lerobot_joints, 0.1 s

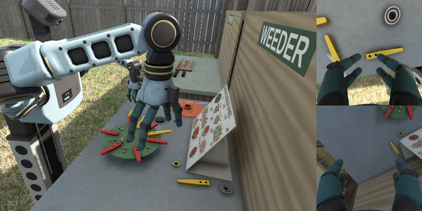R joints 135 43 -122 63 -62 105 144, 524 -357 359, 0 0 -100, 64 77 0, 112, tips 19 -66 131, 19 66 131, -19 66 131, -19 -66 131. L joints 66 98 -77 129 -94 79 -80, 332 378 79, -1 -1 -100, -37 -93 1, 34, tips 19 25 131, 19 -25 131, -19 -25 131, -19 25 131. Torso joints 679. Base. Camera 547 -733 619, -5 89 -46, 100 7 3
{"right_j1.pos": 134.7, "right_j2.pos": 42.7, "right_j3.pos": -122.4, "right_j4.pos": 62.5, "right_j5.pos": -62.3, "right_j6.pos": 105.1, "right_j7.pos": 144.2, "right_grip.pos": 100, "right_thumb_x.pos": 18.6, "right_thumb_y.pos": -65.9, "right_thumb_z.pos": 131.1, "right_index_x.pos": 18.6, "right_index_y.pos": 65.7, "right_index_z.pos": 131.2, "right_middle_x.pos": -18.6, "right_middle_y.pos": 65.7, "right_middle_z.pos": 131.2, "right_ring_x.pos": -18.6, "right_ring_y.pos": -65.7, "right_ring_z.pos": 131.2, "left_j1.pos": 65.9, "left_j2.pos": 98.2, "left_j3.pos": -77.0, "left_j4.pos": 128.9, "left_j5.pos": -93.8, "left_j6.pos": 79.5, "left_j7.pos": -80.4, "left_grip.pos": 30, "left_thumb_x.pos": 18.8, "left_thumb_y.pos": 24.6, "left_thumb_z.pos": 130.6, "left_index_x.pos": 18.6, "left_index_y.pos": -25.4, "left_index_z.pos": 131.2, "left_middle_x.pos": -18.6, "left_middle_y.pos": -25.2, "left_middle_z.pos": 130.7, "left_ring_x.pos": -18.6, "left_ring_y.pos": 25.0, "left_ring_z.pos": 131.0, "t1.pos": 678.9, "forward.pos": 0.0, "left.pos": 0.0, "turn_left.pos": 0.0}

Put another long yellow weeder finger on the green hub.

{"right_j1.pos": 134.8, "right_j2.pos": 42.7, "right_j3.pos": -122.5, "right_j4.pos": 62.5, "right_j5.pos": -62.3, "right_j6.pos": 105.1, "right_j7.pos": 144.2, "right_grip.pos": 100, "right_thumb_x.pos": 18.6, "right_thumb_y.pos": -65.8, "right_thumb_z.pos": 131.2, "right_index_x.pos": 18.6, "right_index_y.pos": 65.7, "right_index_z.pos": 131.2, "right_middle_x.pos": -18.6, "right_middle_y.pos": 65.7, "right_middle_z.pos": 131.2, "right_ring_x.pos": -18.6, "right_ring_y.pos": -65.7, "right_ring_z.pos": 131.2, "left_j1.pos": 64.4, "left_j2.pos": 100.6, "left_j3.pos": -78.8, "left_j4.pos": 119.4, "left_j5.pos": -92.9, "left_j6.pos": 75.3, "left_j7.pos": -87.3, "left_grip.pos": 30, "left_thumb_x.pos": 18.8, "left_thumb_y.pos": 24.2, "left_thumb_z.pos": 130.5, "left_index_x.pos": 18.6, "left_index_y.pos": -25.5, "left_index_z.pos": 131.2, "left_middle_x.pos": -18.6, "left_middle_y.pos": -25.3, "left_middle_z.pos": 130.6, "left_ring_x.pos": -18.6, "left_ring_y.pos": 25.1, "left_ring_z.pos": 131.0, "t1.pos": 678.7, "forward.pos": 0.0, "left.pos": -0.1, "turn_left.pos": 0.0}
